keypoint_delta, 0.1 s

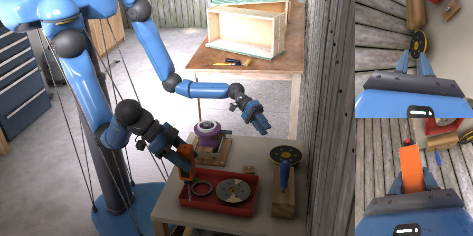R -35 626 796, 70 69 -21, 29 0 96, 46. L 266 809 1190, 40 40 -82, -30 91 30, 28. Base. Camera 1720, -6 51 86, 99 11 0

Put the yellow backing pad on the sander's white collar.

R499499500503500510498500491 L506513499513496501503494499 B500500500
